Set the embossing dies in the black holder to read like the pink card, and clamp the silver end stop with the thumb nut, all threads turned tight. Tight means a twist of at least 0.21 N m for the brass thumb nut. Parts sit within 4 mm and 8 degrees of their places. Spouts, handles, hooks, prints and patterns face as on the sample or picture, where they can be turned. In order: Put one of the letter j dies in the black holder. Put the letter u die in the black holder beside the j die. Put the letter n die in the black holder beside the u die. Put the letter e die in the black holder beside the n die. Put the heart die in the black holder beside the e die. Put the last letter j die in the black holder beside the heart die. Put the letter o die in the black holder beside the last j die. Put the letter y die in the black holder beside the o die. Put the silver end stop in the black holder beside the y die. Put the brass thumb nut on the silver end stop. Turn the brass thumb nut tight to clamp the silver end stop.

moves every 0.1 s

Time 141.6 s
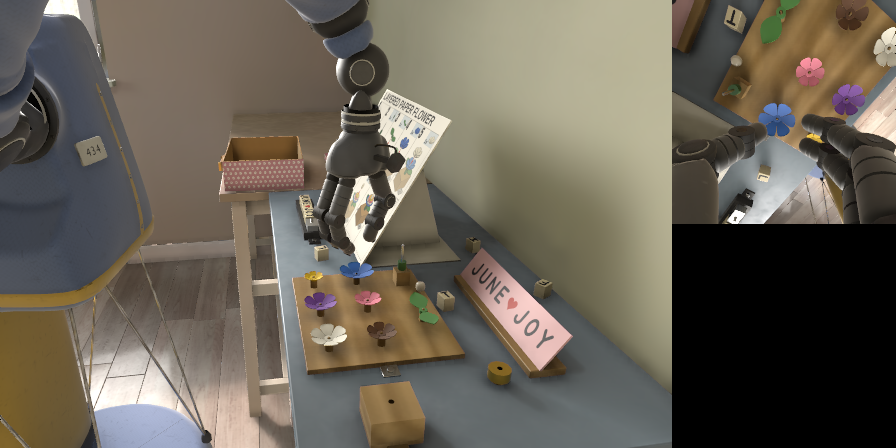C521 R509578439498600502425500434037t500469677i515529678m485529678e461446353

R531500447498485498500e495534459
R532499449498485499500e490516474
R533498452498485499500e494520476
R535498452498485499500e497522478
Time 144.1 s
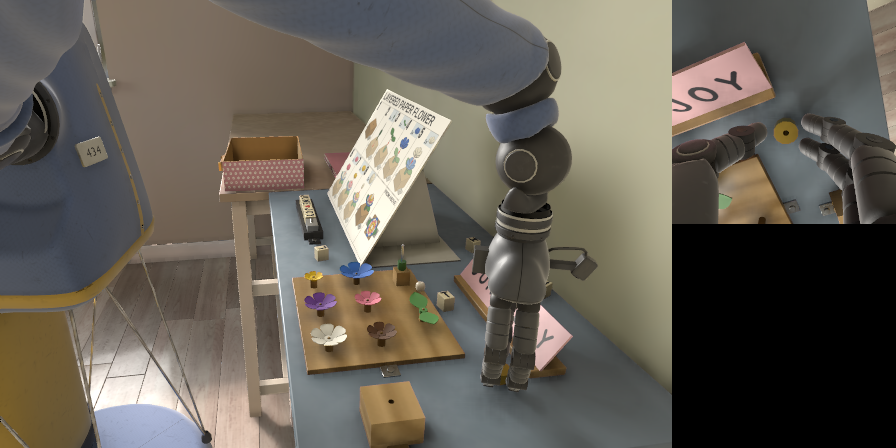C521 R553596385500600500474500403037t500469677i515529678m485529678e464474332

R499503501e503510497
Re502509497
hold
hold
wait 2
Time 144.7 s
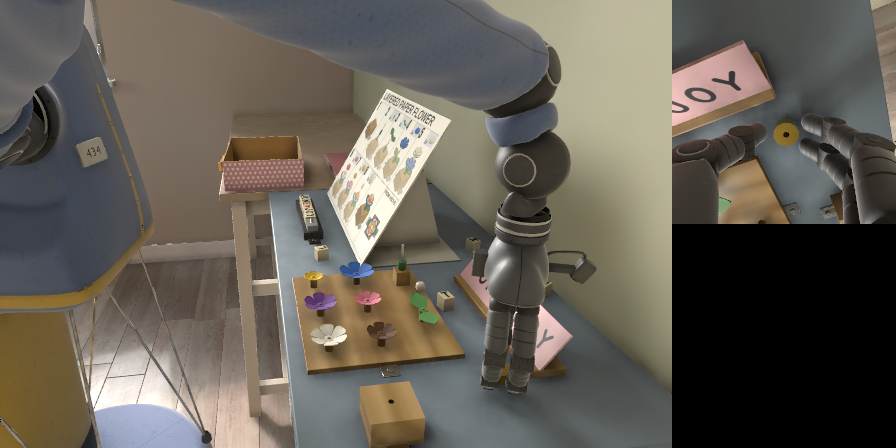C521 R553597385500600500474500403037t500469677i515529678m485529678e464476331

Rt500505500i500495500m500496500
Rt500506500i500494500m500495500
Rt500506500i500494500m500495500
Rt500506500i500494500m500495500
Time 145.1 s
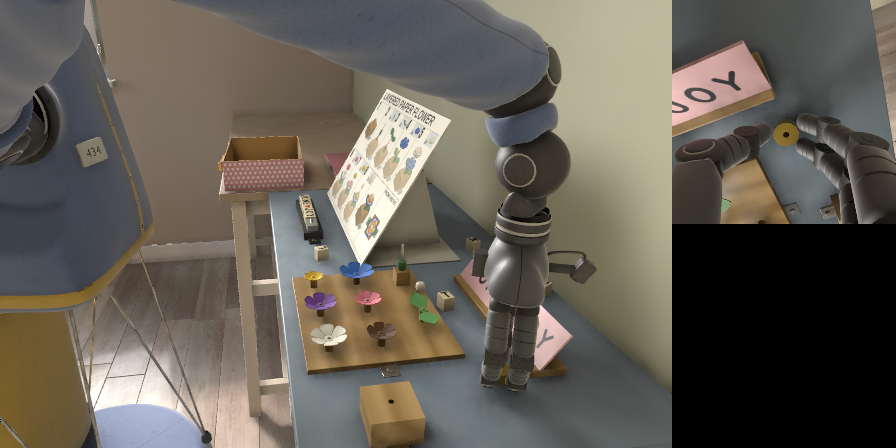C521 R553597385500600500474500403026t500475677i515523678m485524678e464476331

Rt500506500i500494500m500495500
Rt500506500i500494500m500495500
Rt500502499i500498499m500499499
Rt500504498i500497498m500497499
Rt500507497i500494498m500495498
